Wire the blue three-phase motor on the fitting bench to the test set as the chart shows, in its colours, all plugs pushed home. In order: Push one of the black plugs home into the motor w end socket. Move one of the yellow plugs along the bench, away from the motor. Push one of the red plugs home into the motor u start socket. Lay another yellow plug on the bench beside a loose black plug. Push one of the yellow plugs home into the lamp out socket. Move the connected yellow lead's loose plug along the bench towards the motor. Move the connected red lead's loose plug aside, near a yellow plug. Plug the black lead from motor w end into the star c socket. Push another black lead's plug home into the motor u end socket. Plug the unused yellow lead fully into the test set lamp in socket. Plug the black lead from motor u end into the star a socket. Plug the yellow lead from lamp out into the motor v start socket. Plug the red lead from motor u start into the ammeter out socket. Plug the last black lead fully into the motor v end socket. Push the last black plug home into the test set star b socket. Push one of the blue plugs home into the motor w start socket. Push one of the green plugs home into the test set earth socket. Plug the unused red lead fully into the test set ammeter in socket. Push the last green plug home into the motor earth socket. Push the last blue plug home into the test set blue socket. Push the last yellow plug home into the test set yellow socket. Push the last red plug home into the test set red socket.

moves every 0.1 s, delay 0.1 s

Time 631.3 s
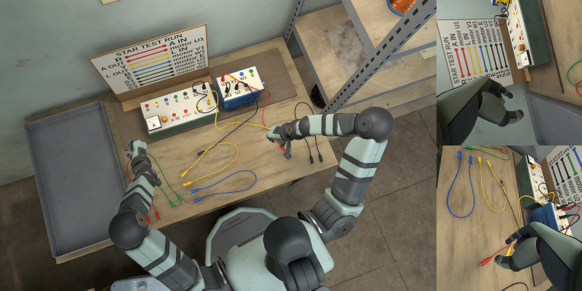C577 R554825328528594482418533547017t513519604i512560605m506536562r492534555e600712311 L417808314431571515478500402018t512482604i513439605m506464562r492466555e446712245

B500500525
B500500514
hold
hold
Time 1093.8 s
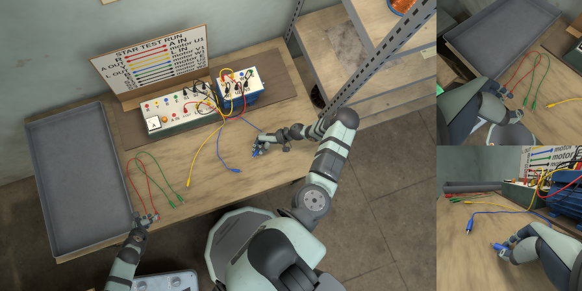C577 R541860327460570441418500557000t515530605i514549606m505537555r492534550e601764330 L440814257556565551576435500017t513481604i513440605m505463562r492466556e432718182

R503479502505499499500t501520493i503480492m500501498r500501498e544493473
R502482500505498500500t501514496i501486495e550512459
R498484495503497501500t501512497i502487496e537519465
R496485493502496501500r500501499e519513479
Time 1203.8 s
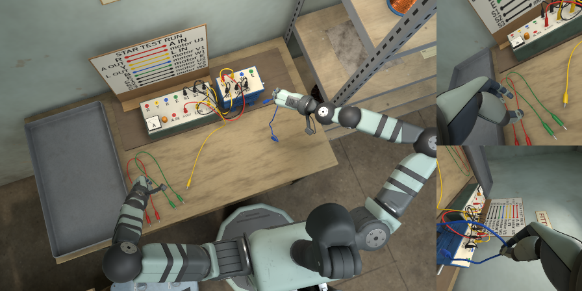C577 R550779359480576562405470507000t512535605i514542605m505537553r491536547e646729303 L438819284535593493559472424017t513481604i513440605m505463562r492466556e444710227

R496499499 B500499495
R498499498500499500500 B500499497
hold
R503499499 B500500499
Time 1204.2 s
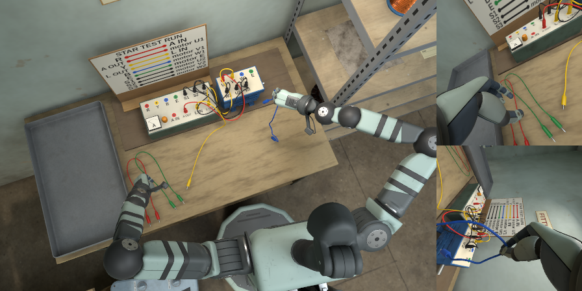C577 R550779359480576562405470507000t512535605i514542605m505537553r491536547e646729302 L440819286535593493558472423017t513481604i513440605m505463562r492466556e444710229

hold
R501499499 B500500497
R498499499 B500499496
R495500499500499501500 B500499495
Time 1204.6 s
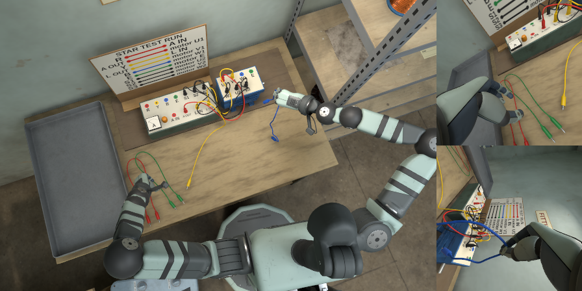C577 R551778359480576562405470507000t512535605i514542605m505537553r491536547e647729302 L440819286535593493557472423017t513481604i513440605m505463562r492466556e445710229

R494500498 B500499493
R492499497500498500500 B501499491
R490499497 B501499490
R489500497500498500500 B501499490
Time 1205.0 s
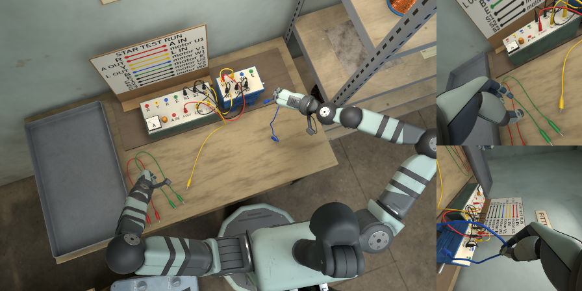C577 R551778359480576562405469507000t512535605i514542605m505537553r491536547e647728302 L442819289535593492556473421017t513481604i513440605m505463562r492466556e445710232

R488500497500497500500e492503506 B501498488
R487499497501497500500 B501498487
R486499497501497500500 B501498486
R485499496500497500500 B501498485
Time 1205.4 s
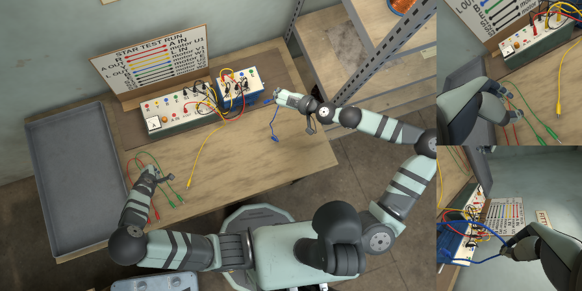C577 R551779359480576562405469507000t512535605i514542605m505537553r491536547e647728301 L445819294534593490553472419017t513481604i513440605m505463562r492466556e447710236

R483499496500497500500 B501497483
R481499496500496500500 B501497482
R481499495500496501500 B501497481
R481499495500496501500 L501499499 B501497481
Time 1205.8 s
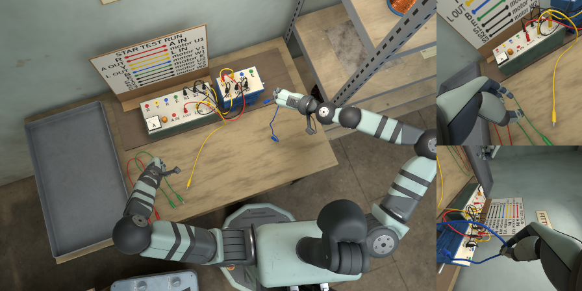C577 R551779359480576562405470507000t512535605i514542605m505537553r491536547e646727301 L451819301534593489548472417017t513481604i513440605m505463562r492466556e449710242

R479499495500496500500 B501497480
R478500495500496500500 B502497479
R477500495500496500500 B502497478
R478500496500496500500e483503509 B501497478
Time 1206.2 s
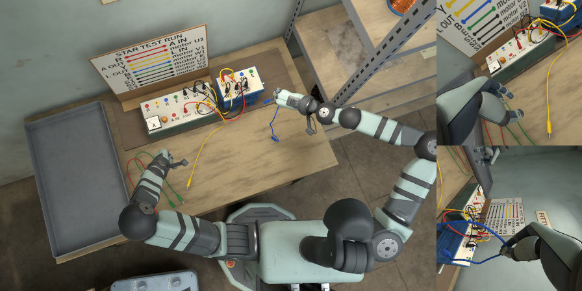C577 R550779359480576562405469507000t512535605i514542605m505537553r491536547e645727300 L457819308533593487543473414017t513481604i513440605m505463562r492466556e452710250

R477499495500495500500e483503509 B501497477
R476498493501495500500e482502509 B502497476
R475499494501495500500 B502497476
R475500495500495500500 B502496476
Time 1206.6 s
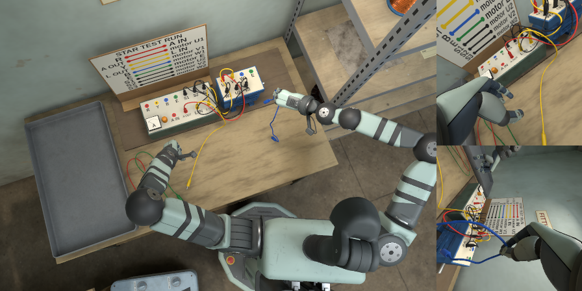C577 R550779359480576562405470507000t512535605i514542605m505537553r491536547e645727298 L465819316532593484537473411017t513481604i513440605m505463562r492466556e455710258

R475499495500495500500 B501496476
R475499494500495501500 B501496476
R475499493500495501500 B502497475
R475499494500495500500 B502497475
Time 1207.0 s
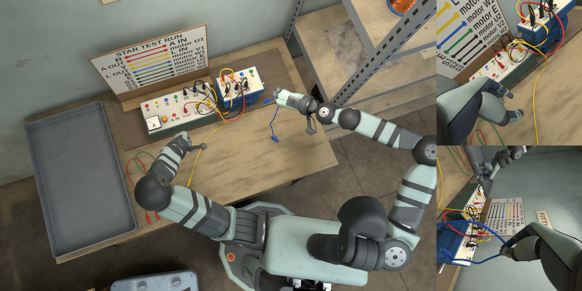C577 R551779359480576562405469507000t512535605i514542605m505537553r491536547e644727296 L474820324531593482530472409017t513481604i513440605m505463562r492466556e460710267

R474499495500495500500 B502496476
R474499494500495500500 B501496476
R475499494500496500500e482505507 B501497476
R476499494501496500500 L501499498500500501500 B502497476
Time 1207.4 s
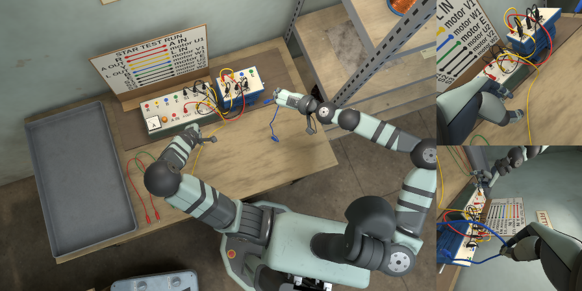C577 R551779359480576562405470507000t512535605i514542605m505537553r491536547e642727294 L484820331529593480523472407017t513481604i513440605m505463562r492466556e465710275

R476499494501495500500 B502496477
R477499495500495501500 L501499499 B501497478
R478500495500496500500 B501497478
R478499494500496500500 B502497478
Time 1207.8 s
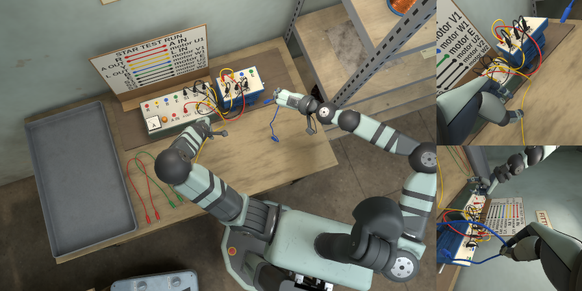C577 R551779359480576562405469507000t512535605i514542605m505537553r491536547e641729292 L493820337527594477517472405017t513481604i513440605m505463562r492466556e471710283

R478498495500496500500 B502497479
R480499495500496500500 B501497480
R480500495500496500500 B501497481
R482499495501497500500 B501497483
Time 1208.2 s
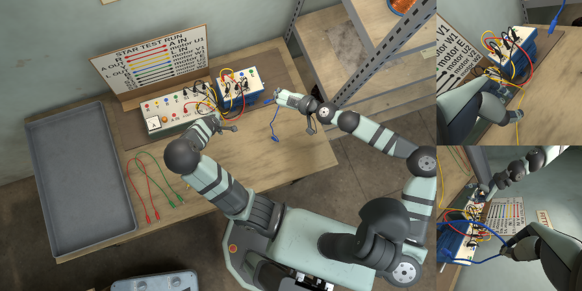C577 R551779359481576562405470508000t512535605i514542605m505537553r491536547e640729289 L502820341526594476511472404017t513481604i513440605m505463562r492466556e477710289

R482499495501497500500 B501498483
R483499496500497501500 B501498484
R484499496500497501500 B501498485
R486499496500497500500e490507504 B501498487
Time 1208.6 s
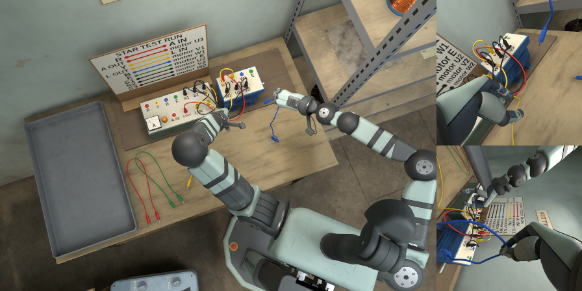C577 R551779359480576562405469508000t512535605i514542605m505537553r491536547e638730287 L509819345524594475506472404017t513481604i513440605m505463562r492466556e482710294

R488499496500497500500e490505503 B501498488
R489499497500498500500e490503502 B501498489
R490499497500498500500 B501499490
R492499497 B501499491
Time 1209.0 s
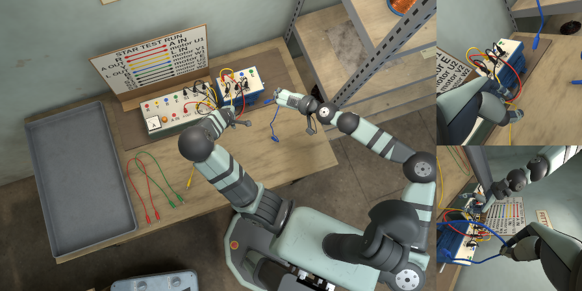C577 R551779359480576562405469508000t512535605i514542605m505537553r491536547e638731286 L515819347523594474502472404017t513481604i513440605m505463562r492466556e486710297

R493499497501499500500 B500499493
R494499497501499500500 B500499494
R496499497500499500500 B500499495
R498499498
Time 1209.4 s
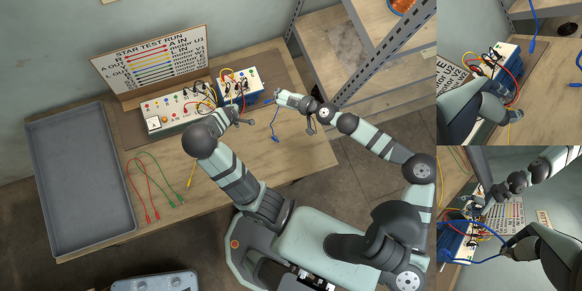C577 R551779359481576562405469508000t512535605i514542605m505537553r491536547e637732285 L518820348523594473500472404017t513481604i513440605m505463562r492466556e488710299

R499499498 B500500499
hold
hold
hold
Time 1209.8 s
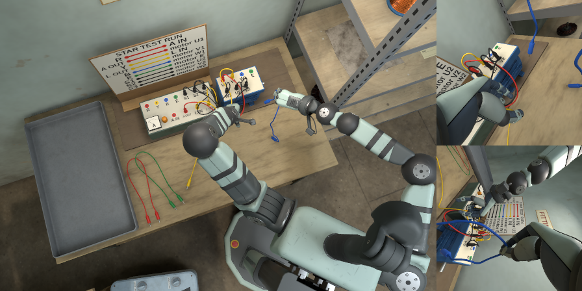C577 R551779359481576562405469508000t512535605i514542605m505537553r491536547e637732284 L518820348523594473500472404017t513481604i513440605m505463562r492466556e488710300

hold
hold
L502498498502504501500e506497504
L503498497503508502500e512494506
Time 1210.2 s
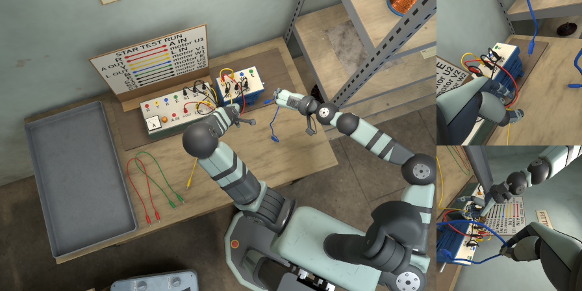C577 R551779359481576562405469508000t512535605i514542605m505537553r491536547e637732284 L518819348522594473499473404017t513481604i513440605m505463562r492466556e488710300

L505497497504512502500e514493506
L507497497506515503500e515493506
L508496497507516503500e518493508
L507496497507517503500e520494509
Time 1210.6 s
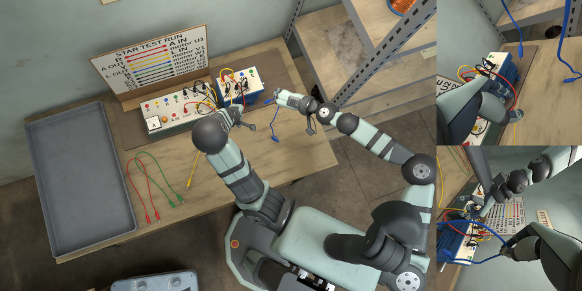C577 R551779359481576562405469508000t512535605i514542605m505537553r491536547e637732284 L520819348514596477481480404017t513481604i513440605m505463562r492466556e494706302

L507497498507517503500e519496510
L507497499506517503500e517497509
L507497499506517503500e518498510
L507497499507516503500e519499511
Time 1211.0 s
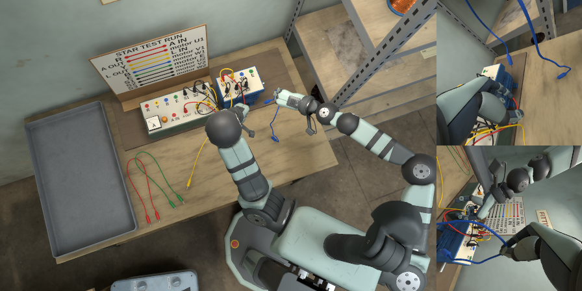C577 R551779359481576562405469508000t512535605i514542605m505537553r491536547e637732284 L523817348504599484458487410017t513481604i513440605m505463562r492466556e503703305

L507497499507516503500e513501508
L507497500507517503500
L506497500506517503500
L506497500506517503500
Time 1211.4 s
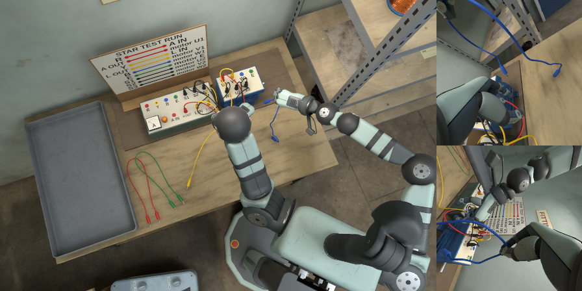C577 R551779359481576562405469508000t512535605i514542605m505537553r491536547e637732284 L525817349497600495437494423017t513481604i513440605m505463562r492466556e508703308

L507497501507517503500
L506498501507516503500
L506498501507516503500
L506498501507517503500
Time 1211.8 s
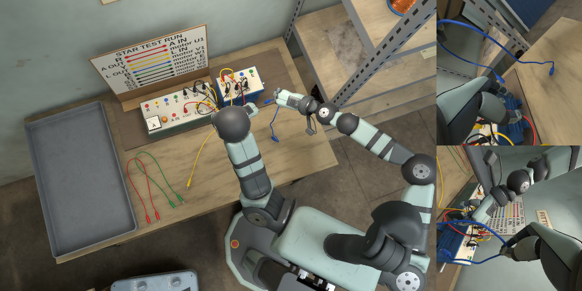C577 R551779359481576562405469508000t512535605i514542605m505537553r491536547e637732284 L527816350492600506419497441017t513481604i513440605m505463562r492466556e508703308

L506497501507517503500
L505498501506516503500
L505498501506517504500
L505498501507517504500
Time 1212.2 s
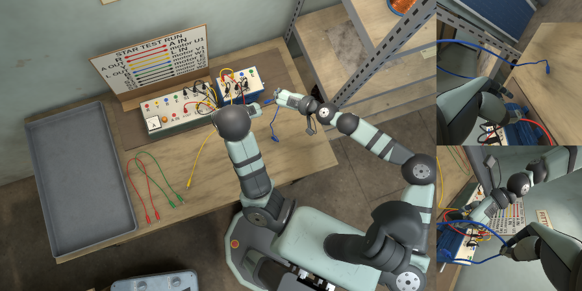C577 R551779359481576562405469508000t512535605i514542605m505537553r491536547e637732284 L530815352491598518407498463017t513481604i513440605m505463562r492466556e508704309

L506498502507516503500
L506499502506516503500
L505499501506517503500
L505498501507517503500
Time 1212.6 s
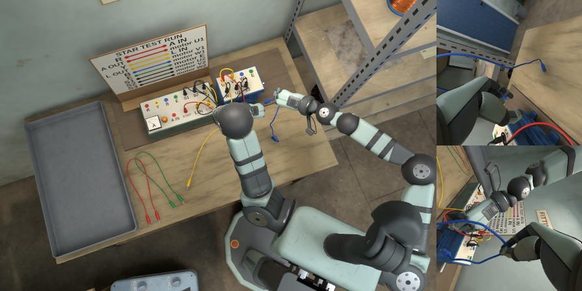C577 R551779359481576562405469508000t512535605i514542605m505537553r491536547e637732284 L532815353492595530401495488017t513481604i513440605m505463562r492466556e510705311

L505498502507516503500
L505499502506516503500
L505499502507517503500
L504499502507517503500
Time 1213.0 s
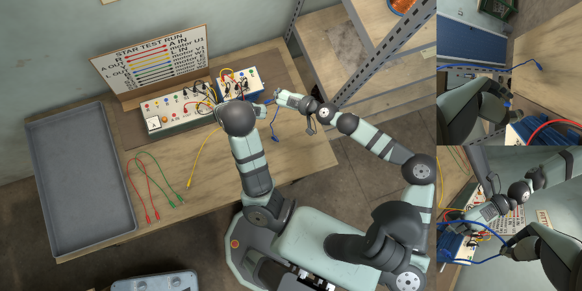C577 R551779359481576562405469508000t512535605i514542605m505537553r491536547e637732284 L534814355497591541401491512017t513481604i513440605m505463562r492466556e512706313

L504499502507517503500
L505499502507516503500
L505499502506516503500
L504500502506517504500
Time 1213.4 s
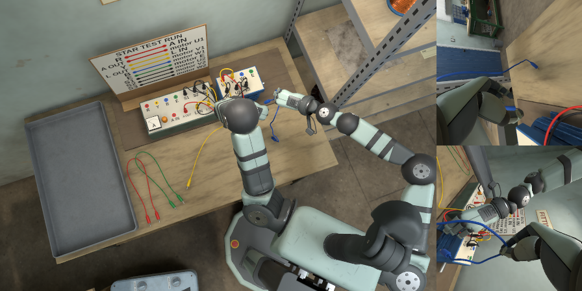C577 R551779359481576562405469508000t512535605i514542605m505537553r491536547e637732284 L536814357505586550408484536017t513481604i513440605m505463562r492466556e514707314

L504500502507517504500
L504500502507517503500
L504500502506516503500
L504500503507516503500
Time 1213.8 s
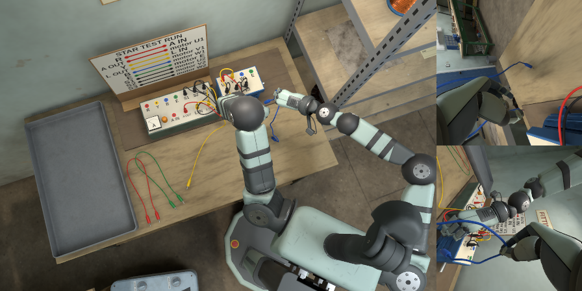C577 R551779359481576562405469508000t512535605i514542605m505537553r491536547e637732284 L538815359514582556421475556017t513481604i513440605m505463562r492466556e517708317

L504500502506515503500
L504500502505513502500
L505500503504509502500
L505501503502505501500
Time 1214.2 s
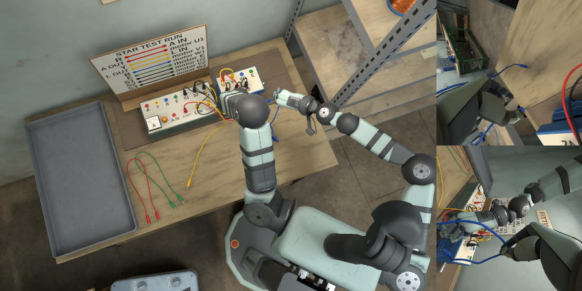C577 R551779359481576562405469508000t512535605i514542605m505537553r491536547e637732284 L540815361523577559436467569017t513481604i513440605m505463562r492466556e521709318

L503500502501502500500
hold
hold
hold
hold
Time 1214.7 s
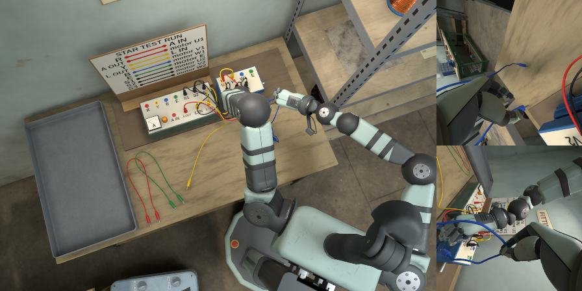C577 R551779359481576562405469508000t512535605i514542605m505537553r491536547e637732284 L541815362525577559438466571017t513481604i513440605m505463562r492466556e522710319

hold
hold
L501499498
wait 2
L504500500t500499500i500501500
L507502503500500499500
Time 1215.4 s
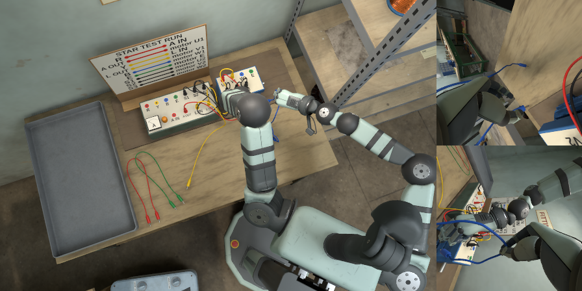C577 R551779359481576562405469508000t512535605i514542605m505537553r491536547e637732284 L541815362525577559438466571017t513481604i513440605m505463562r492466556e522710319

L508503505500500498500t500495499i500505499m500500499r500500499
L508503506501500498500t500499500i500501500m501500500
L509503506
L509503505500500499500t500496499i500505499m500500499
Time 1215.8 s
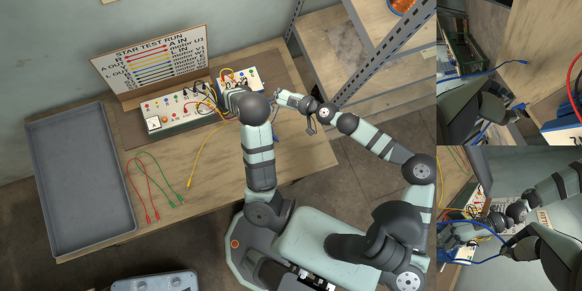C577 R551779359481576562405469508000t512535605i514542605m505537553r491536547e637732284 L544817364527576559437467570013t513478604i513443605m505463562r492466555e522712321

L508501504t500501500i499500500m500500501
L505501503t500501500i499500500
L503500501t500495499i500505499m500500499r500500499
Lt500501501i500500501m499500500r500500501
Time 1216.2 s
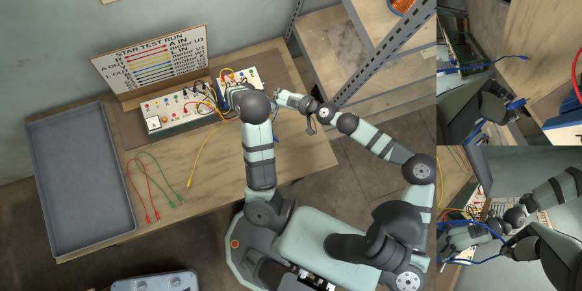C577 R551779359481576562405469508000t512535605i514542605m505537553r491536547e637732284 L547818367527576559437468570013t513478604i513443605m505463562r492466555e523715323

Lt500500501i500501500r500500501
Lt500495499i501506499m500500499r500500499
Lt500500501i500499500m500500501r499500500
Lt500501500r500500501
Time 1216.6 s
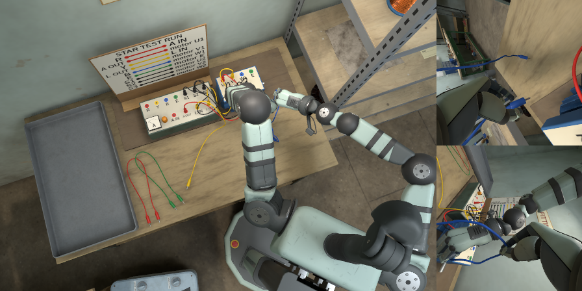C577 R551779359481576562405469508000t512535605i514542605m505537553r491536547e637732284 L547818367527576559437468570010t513477604i513446605m505464562r492466555e523715323

Li499496501m500500501r500500501
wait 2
L500499499
L500500499t500498500i500503500
L501500499t500495500i501506500
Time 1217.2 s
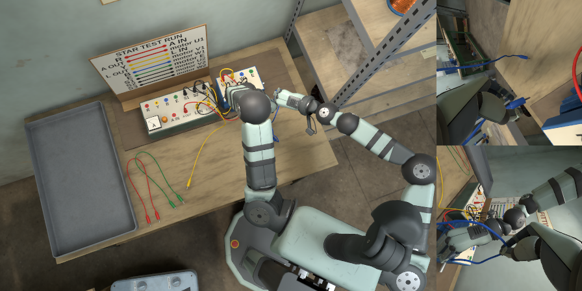C577 R551779359481576562405469508000t512535605i514542605m505537553r491536547e637732284 L547818367527576559437468570011t513478604i513444606m505464563r492466556e523715323

Li501506500
Lt500496500i501506500
Lt500496500i501506500
Lt499500500i500504500
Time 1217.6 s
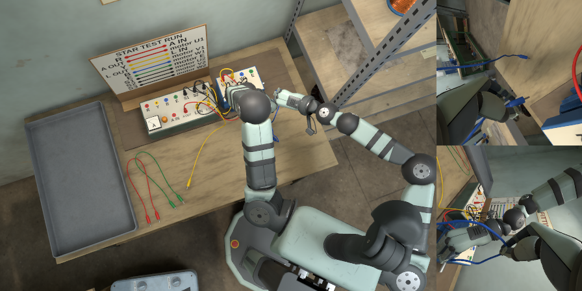C577 R551779359481576562405469508000t512535605i514542605m505537553r491536547e637732284 L548818368527576559437468570004t513473604i513450606m505464562r492466556e523715323

Lt501493498i501508497m500500499r500500499
Lt501486495i502515493m500500497r500500497
Lt502480492i503518491
Lm500500497
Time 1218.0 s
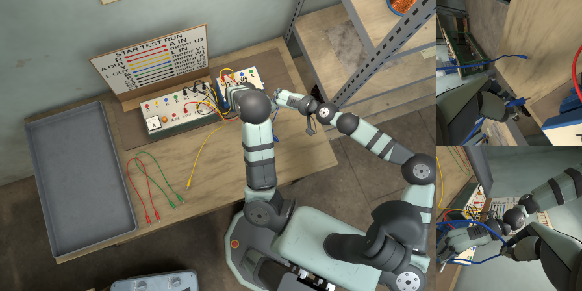C577 R551779359481576562405469508000t512535605i514542605m505537553r491536547e637732284 L548818368527576559437468570002t513473604i513453605m505464561r492466555e523715323

Lt503480492i503518492m500500497r500500498
Lt503482493i501519491r500500498
Lm500500497r500500498
hold
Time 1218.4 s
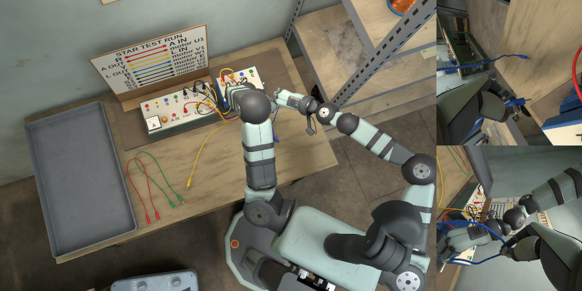C577 R551779359481576562405469508000t512535605i514542605m505537553r491536547e637732284 L548818368527576559437468570000t512471604i515453605m505463558r492466552e523715323

Lm500500497r500500498
hold
hold
L500499498t503483494i503517493
Lt502491498i501508497m500500502r500500502
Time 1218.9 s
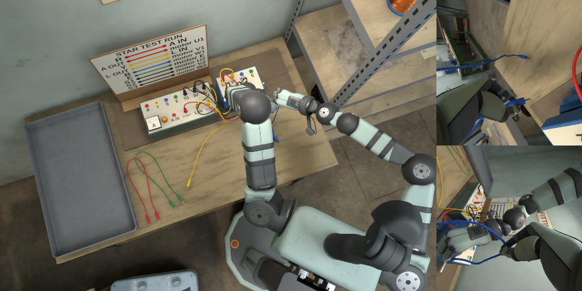C577 R551779359481576562405469508000t512535605i514542605m505537553r491536547e637732284 L548818368527576559437468570001t512471604i514453605m505463554r492466549e523715323

L500499498t501501500i500497500m500500506r500500505
Lt501504500i499493500m500500505
L500499498t501504500i499493500r500500504
Li499494500m500500502
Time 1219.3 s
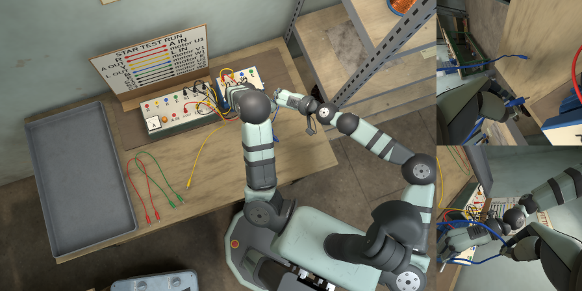C577 R551779359481576562405469508000t512535605i514542605m505537553r491536547e637732284 L547818367527576559437468570004t512473604i513450605m505464559r492466553e523715323

Li500498500m500500502
hold
Lm500500502
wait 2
L500499497
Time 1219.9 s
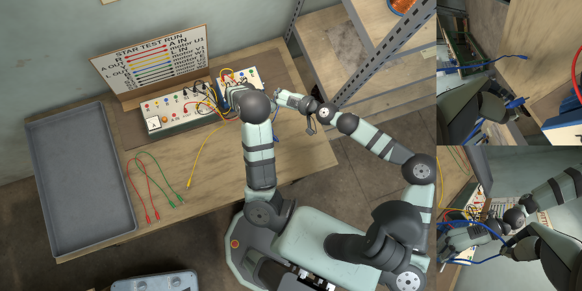C577 R551779359481576562405469508000t512535605i514542605m505537553r491536547e637732284 L547818367527576559437468570009t513476604i513445605m505464562r492466555e523715323

hold
L500498497
hold
L501499498
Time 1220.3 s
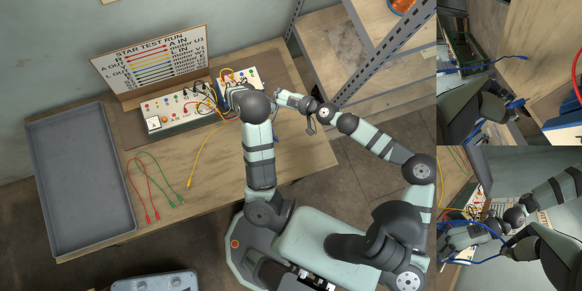C577 R551779359481576562405469508000t512535605i514542605m505537553r491536547e637732284 L547818367527576559437468570009t513476604i513445605m505464562r492466555e523715323

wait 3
L501499499
L501499500
hold
hold
L501499498t500499500i500501500
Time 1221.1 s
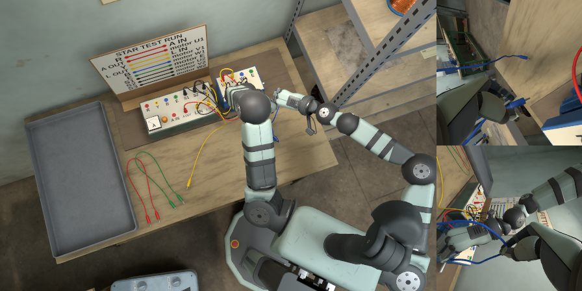C577 R551779359481576562405469508000t512535605i514542605m505537553r491536547e637732284 L547818367527576559437468570009t513476604i513445605m505464562r492466555e523715323

Lt500496500i500504500
hold
Lt500496500i500505500
Lt500496500i501505500
Lt500496500i501505500
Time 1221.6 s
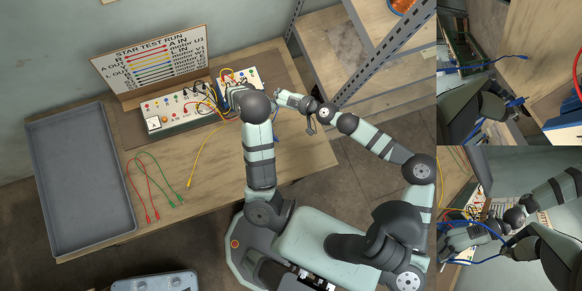C577 R551779359481576562405469508000t512535605i514542605m505537553r491536547e637732284 L547818367527576559437468570004t513473604i513449606m505464562r492466555e523715323

Lt500494498i501506498m500500499
Lt501487495i502513494m500500497r500500498
Lt502481492i503519491
Li503518492m500500497r500500497
